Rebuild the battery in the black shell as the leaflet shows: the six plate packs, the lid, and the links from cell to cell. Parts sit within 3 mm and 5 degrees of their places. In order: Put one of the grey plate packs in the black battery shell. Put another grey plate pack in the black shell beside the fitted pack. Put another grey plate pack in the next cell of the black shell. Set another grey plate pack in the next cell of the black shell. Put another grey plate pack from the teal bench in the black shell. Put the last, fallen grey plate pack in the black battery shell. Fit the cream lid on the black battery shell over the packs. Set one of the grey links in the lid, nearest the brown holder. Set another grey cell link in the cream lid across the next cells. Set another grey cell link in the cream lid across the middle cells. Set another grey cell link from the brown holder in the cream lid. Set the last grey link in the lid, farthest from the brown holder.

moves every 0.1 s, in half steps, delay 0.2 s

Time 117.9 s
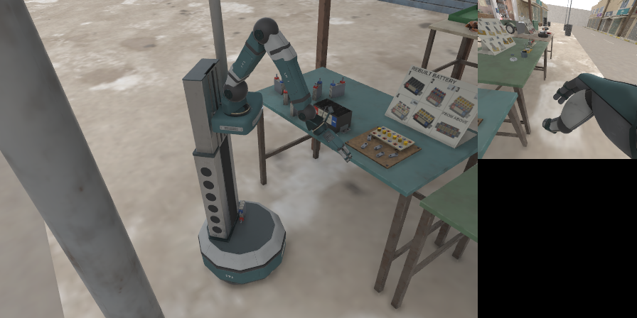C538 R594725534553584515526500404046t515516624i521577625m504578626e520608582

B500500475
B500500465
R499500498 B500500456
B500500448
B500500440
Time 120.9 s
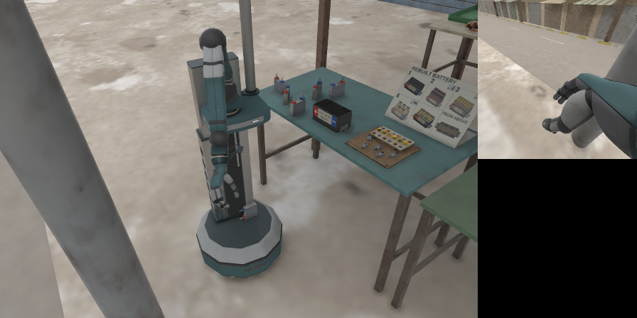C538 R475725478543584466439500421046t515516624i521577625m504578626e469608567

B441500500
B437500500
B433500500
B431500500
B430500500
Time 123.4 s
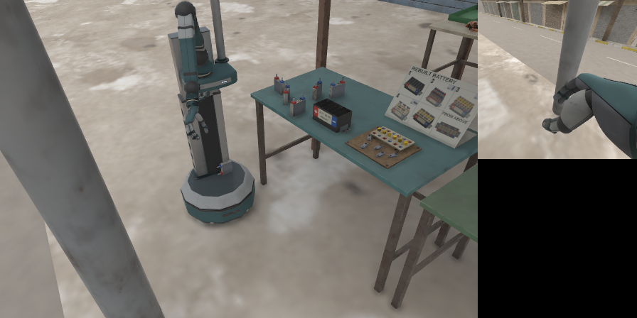C538 R442725592545584469443500418046t515516624i521577625m504578626e432608680

B500500553
B500500558
B500500564
B500500569
B500500573
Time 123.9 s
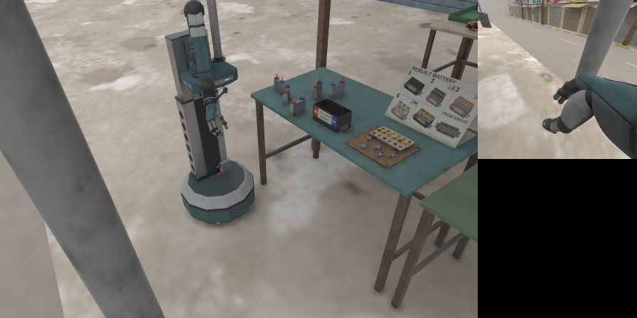C538 R468725597550584477458500409046t515516624i521577625m504578626e442608682

R503500500 B500500576
B500500578
B500500580
B500500582
B500500582
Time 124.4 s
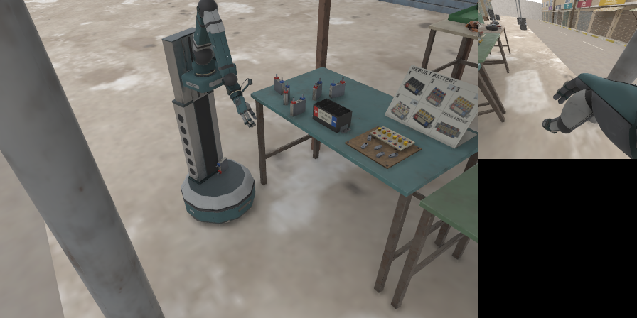C538 R510725618555583494488500401046t515516624i521577625m504578626e461608691

B500500581
B500500579
B500500576
B500500573
B500500569
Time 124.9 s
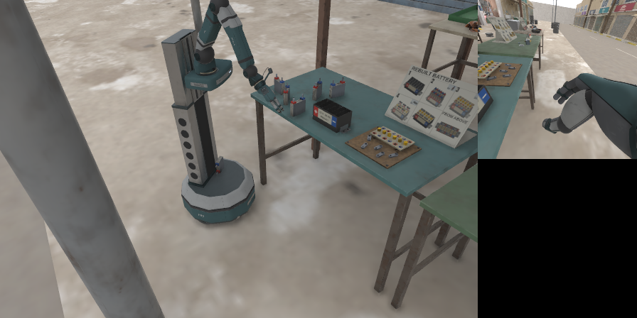C538 R540725646554583509516500401046t515516624i521577625m504578626e471608702

B500500565
R500498500 B500500559
B500500552
R499500498 B500500545
B500500539
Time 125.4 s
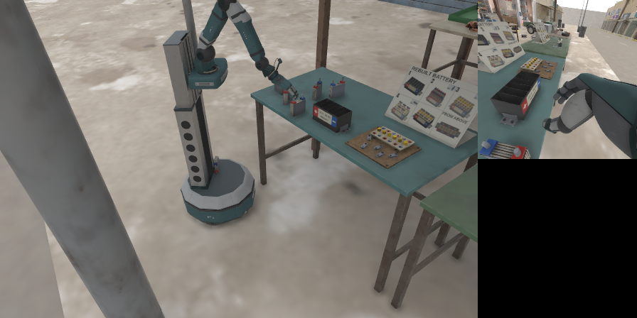C538 R560725679550583523541500409046t515516624i521577625m504578626e480608715

B500500532
R500500500 B500500524
B500500515
R500500497 B500500507
hold
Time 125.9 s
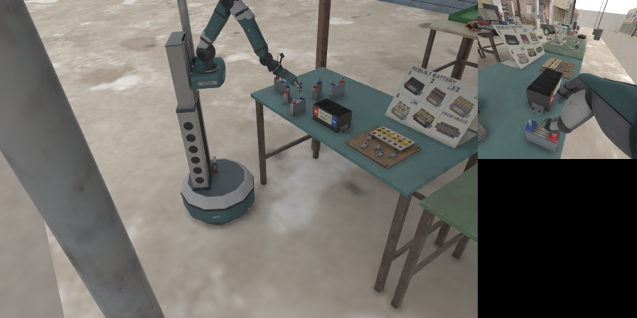C538 R567725698547584529553500415046t515516624i521577625m504578626e482608723

R500500500
hold
hold
R501512502
R504528505
R507548510502500499500
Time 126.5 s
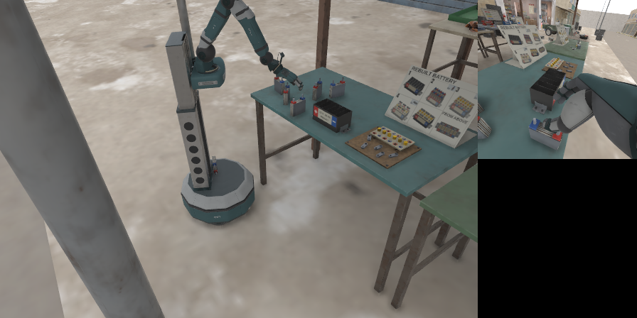C538 R568725700546584530554500416046t515516624i521577625m504578626e483608723

R507566512502500496500
R504568509
R504564505
R501560502
R498556501
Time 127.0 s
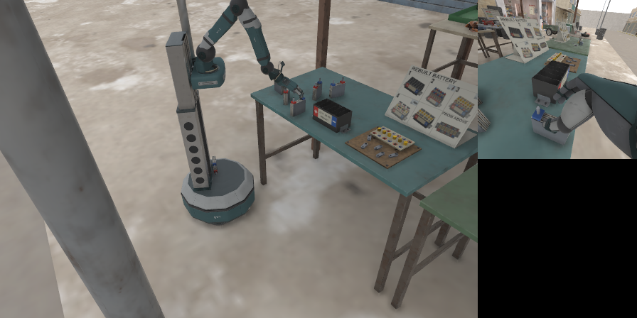C538 R569740702547582531555500416046t515516624i521577625m504578626e494617720

R500544500
R500532500
R499516498
R498504501500500500500
R500500500
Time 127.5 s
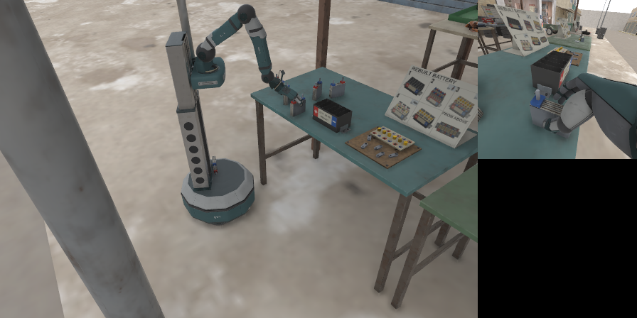C538 R570753702548582531555500416046t515516624i521577625m504578626e503627717

R499500498
Rt500505500i500496500m500494499
R502502499
R503502498i500496500m500495500
R503502498t500504500i500496500m500496500
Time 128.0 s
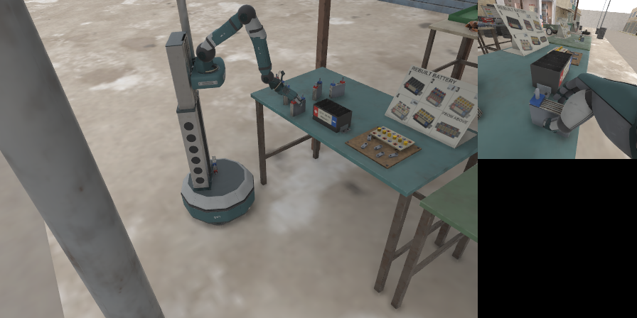C538 R569753702548582531555500416041t515518624i521575625m504575625e503627717

Ri500496500m500496500
Rt500504500i500496500m500495500
Rt500504500i500496500m500495500
Rt500504500i500496500m500495500
Rt500499500i500496500m500495500
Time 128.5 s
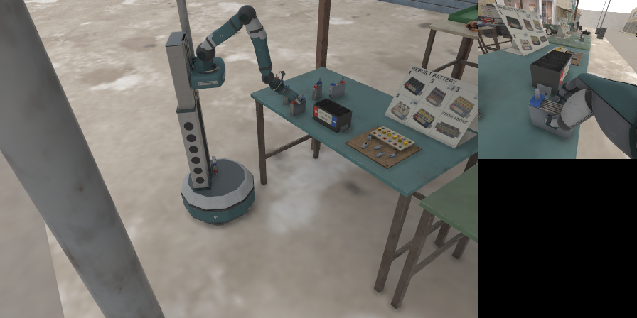C538 R570753702548582531555500416029t515524624i521569625m504567625e503628717

R500498500i500496500m499500500
Ri500496500m500501500
R500496500i500498500
R500494500t501511498i500495499m500495499
R498492501t502522494i500488496m500491497
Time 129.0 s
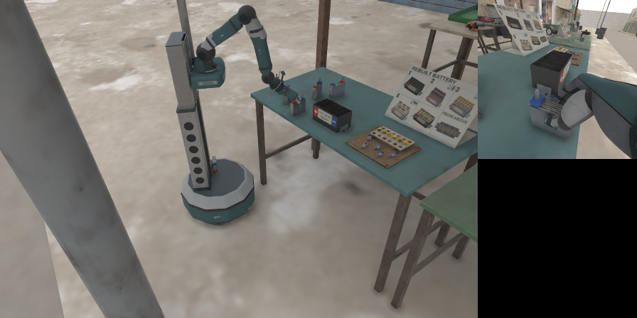C538 R570753702548582531555500416027t515523624i521564626m504566626e503627717

R500490500t503529490i499482493m500489496
R500488500t503527491
R500484500t503527491i499482493m501488496
Ri500482493
hold
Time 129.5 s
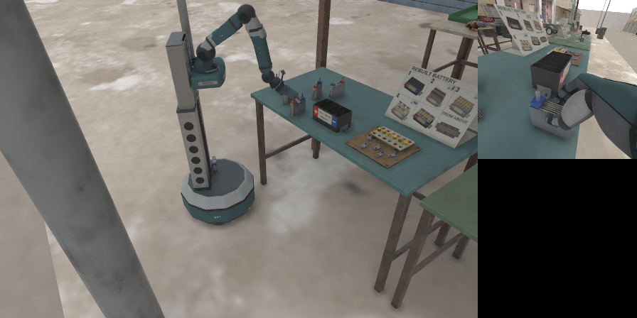C538 R570752702547582531555500416022t514526624i520563625m504564625e502626717

R499492498
hold
R498492501
R498486501t504528490m500489495
R498476501
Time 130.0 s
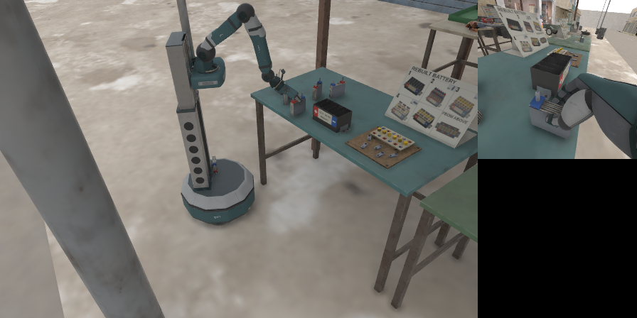C538 R570750702547582531555500416022t514526624i520563625m505563626e501625717

R502458499
R505440496
R516422491
R527410486500502500500
R536408481
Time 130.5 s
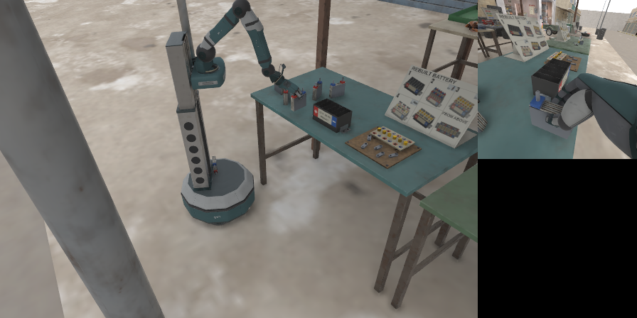C538 R572738701548582531554500416022t514526624i520563625m504563626e494617720

R542412479
R545426477501502502500
R548444475
R552466472502502499500
R553484471
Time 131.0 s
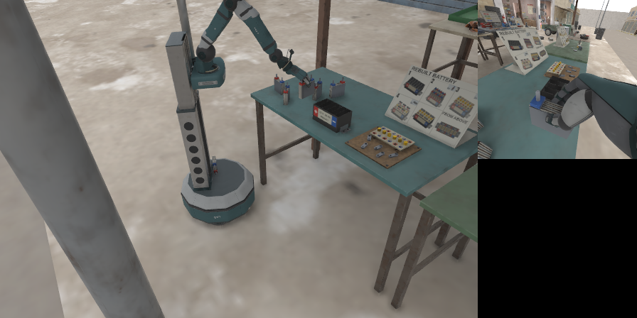C538 R582719696547583531553501415022t514526624i520563625m504563626e486610722

R558494468502502499500t505528490i500483494
R560496466
R550500473500502500500
R533504481
R515508489
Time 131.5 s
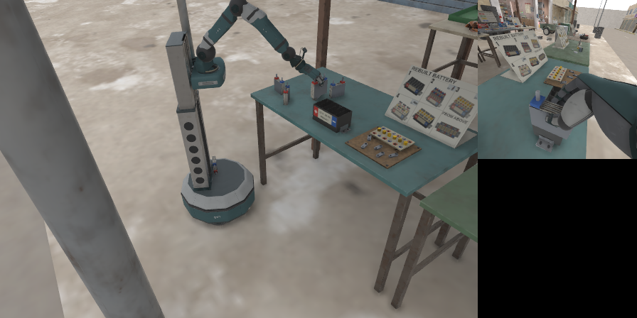C538 R598717687548582531552502414022t515526624i521563625m504563626e493616719

R503514498
R497516500
R498512501
R498508501
R497504500
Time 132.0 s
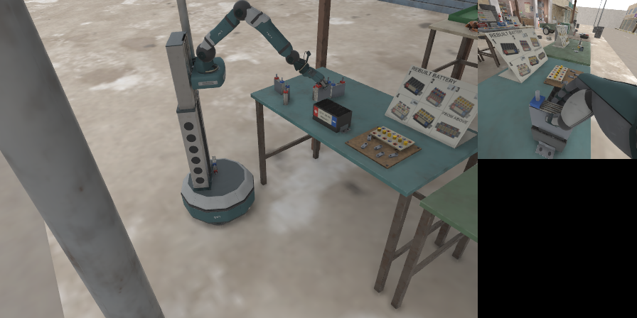C538 R602721685548582530552502414022t515526624i521563625m504563626e497621717

R497500500
hold
hold
hold
hold
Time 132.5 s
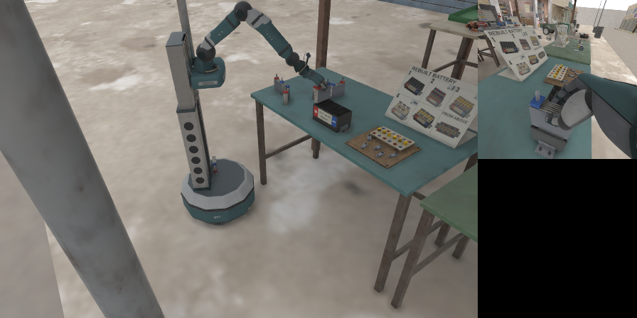C538 R602723685548582530551502414022t515526624i521563625m504563626e498622717

hold
R500492503
hold
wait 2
R498498501
R498502501
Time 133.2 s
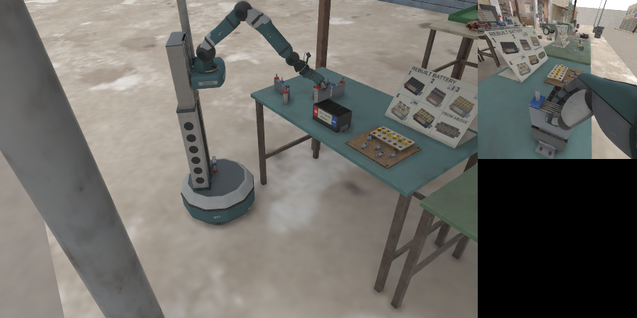C538 R602723686548582531552502414022t515526624i521563625m504563626e498622717

R497504500499500498500
R497506500
R497508500499500498500
R498508501
R498508501
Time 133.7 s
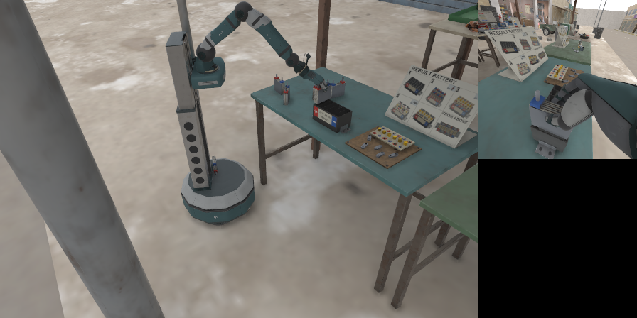C538 R602725686548582530552501414022t515526624i521563625m504563626e499623716

R498506501t505528490m500488494
R498504501
R498502501
hold
R497496500
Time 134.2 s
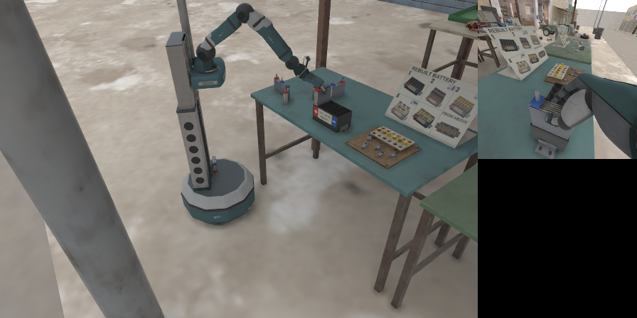C538 R602728686549582530552501414022t515526624i521563625m503563625e501625716

hold
hold
R498506501
R498518501
R498530501
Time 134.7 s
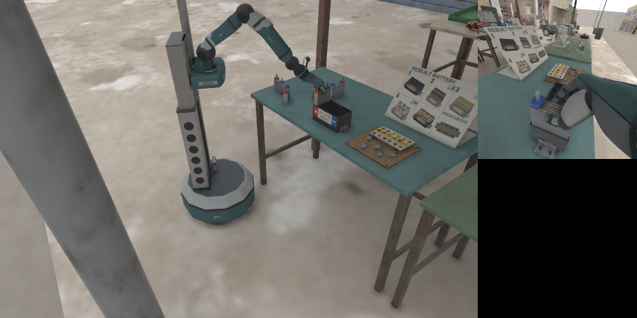C538 R602729686549582530552501414022t515526624i521563625m503563625e501625716

R498536501
R498540501500500500500
R498536501
R498528501
R498516501
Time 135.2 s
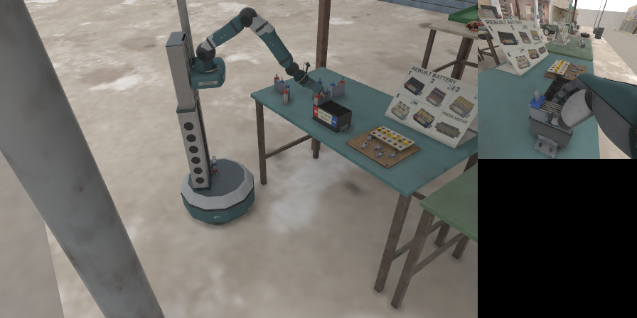C538 R602738686549582530552500415022t515526624i521563625m503563625e505631714

R497504500
hold
R497498502
R497498500
hold
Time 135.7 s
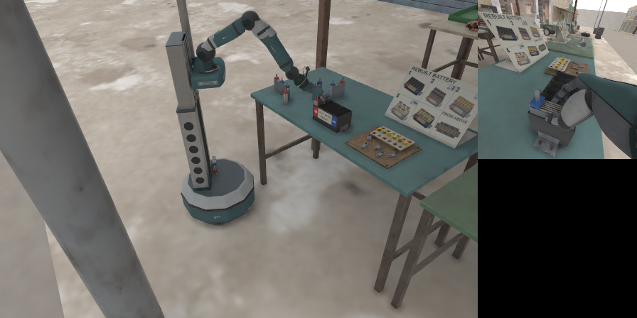C538 R602743686549582530552500415022t515526624i521563625m503563625e507634714

R498500501
R498502501
R498504501
R498508501
R498510501
R498510501
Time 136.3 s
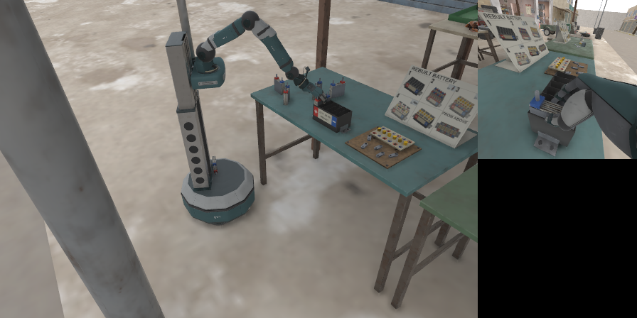C538 R602743686549582530552500415022t515526624i521563625m504563624e507634714

R497510502
R497510502t504529490m501490497
hold
hold
R500508503t503522494i499488496m500492498
R500502503t501508499i500496499m500497500
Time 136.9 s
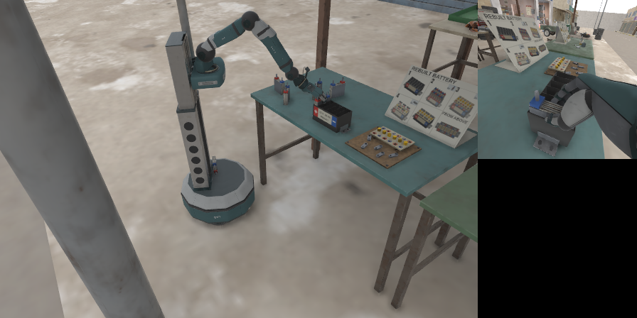C538 R602743686549582530552499415022t515526624i521562625m505562624e507634713

R500500503t500499500i500501500m500501500
R500498503t500497500i500503500m500503500
R500486503t500496499i500505500m500505500
R501472502t500490499i500513500m499513500
R500464500t500493500m499511501
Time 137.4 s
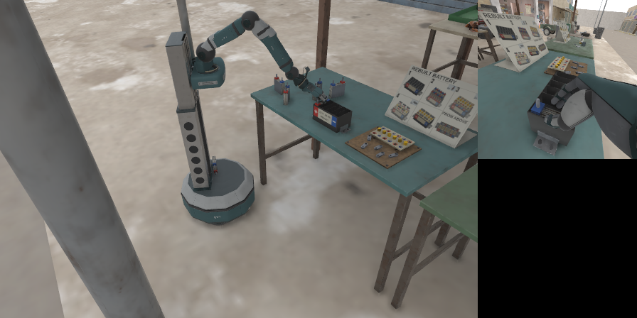C538 R602743686548582530552500415026t515523625i521565625m505565624e507634714

R500464500t500496500
R500478500
Rt500501500m500501500
hold
hold
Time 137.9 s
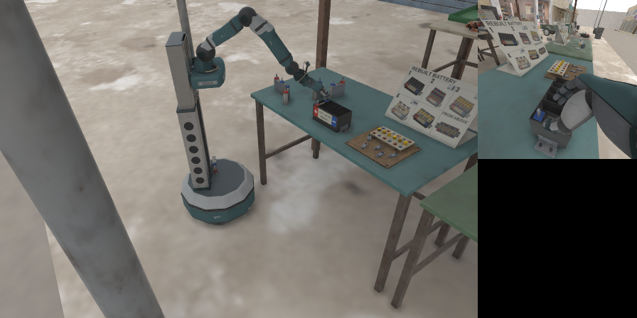C538 R602736686549582530552501415046t515516624i521577625m504577625e504629715

hold
hold
hold
R502500499
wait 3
R492500513497496502500
R484500532494490505500
R470498557489480508500
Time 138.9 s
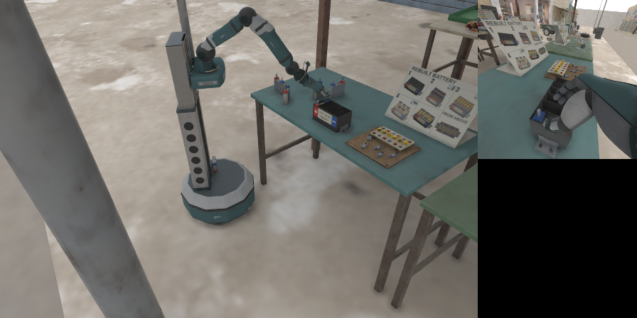C538 R602736687548583530553500415045t515516624i521577625m504577625e504629715

R457498581484472512500
R450498598481466511500
R445500607479462513500
R443500611479460513500
R444498613479458513500
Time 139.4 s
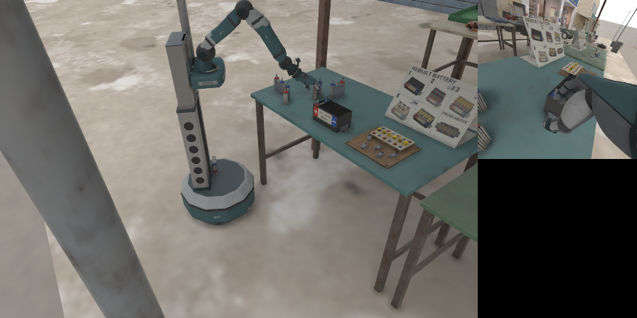C538 R591736706534590528571495430045t515516624i521577625m504577625e500622722

R445498615479456513500
R443500616478454511500
R442500617478452511500
R442500617479450508500
R442500617479448508500
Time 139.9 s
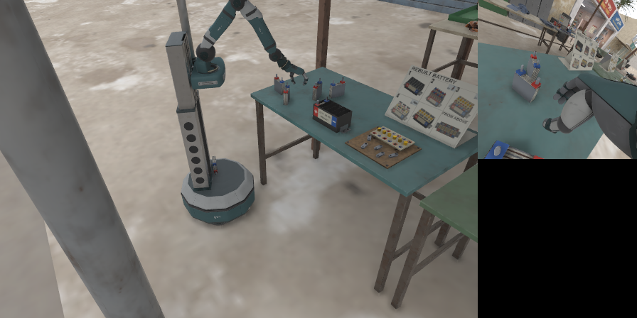C538 R574736735514597518594492467045t515516624i521577625m504577625e493613734

R441500620479448508500
R440500618479446505500
R439502616481446504500
R448500602482452503500
R457504581487462502500
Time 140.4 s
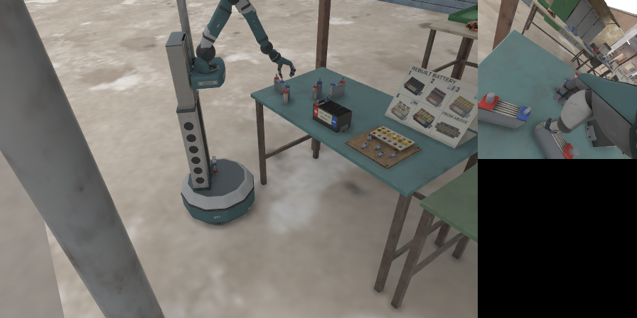C538 R558736764504600501598496517045t515516624i521577625m504577625e486608746

R473512552494476502500
R488520528498490501500
R495514514500496500500
hold
hold
